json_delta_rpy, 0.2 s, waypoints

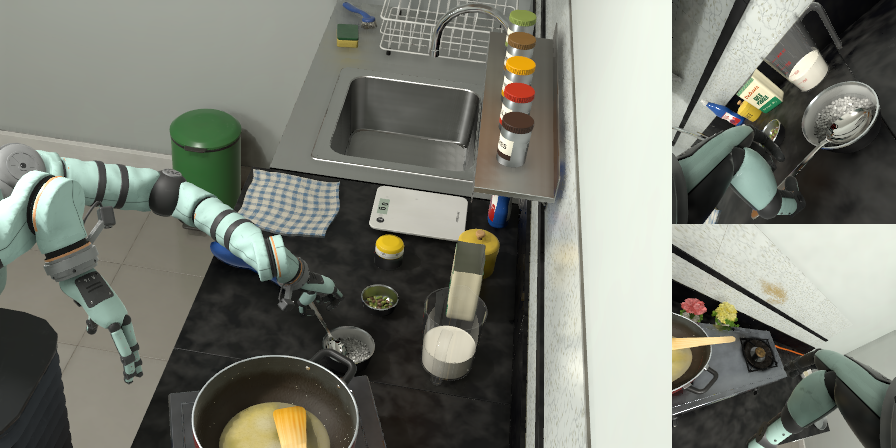R 462 -274 485, -1 1 -100, 79 -61 -1, 81, tips 13 -10 103, 18 89 104, 3 90 105. L 641 306 57, 1 8 -100, -83 -55 -6, 14, tips 14 -21 90, 14 -58 92, 5 -37 62. Camera 841 -1091 1380, -10 78 -61, 98 17 6

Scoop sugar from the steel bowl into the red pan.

{"right": {"position": {"x": 0.2, "y": -0.3, "z": -0.2}}, "left": {"position": {"x": -1.7, "y": 0.9, "z": -6.3}, "rotation": {"roll": 0.4, "pitch": 1.7, "yaw": 0.0}, "thumb": {"thumb_x": -0.5, "thumb_y": 0.7, "thumb_z": 0.5}, "index": {"index_x": -0.4, "index_y": -0.4, "index_z": -0.1}, "middle": {"middle_x": 0.0, "middle_y": -0.1, "middle_z": -0.5}}}
